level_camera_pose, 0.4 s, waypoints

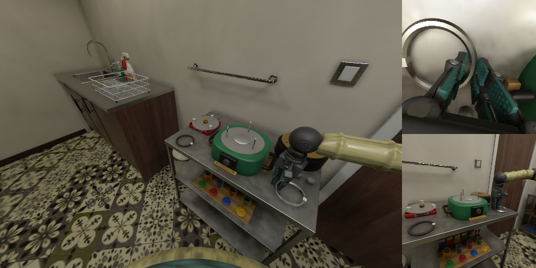R 337 508 338, 0 100 0, -58 0 81, 19. Camera 529, 0 60 80, 100 0 0
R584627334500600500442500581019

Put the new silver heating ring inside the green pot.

R584613335500600500442500581000
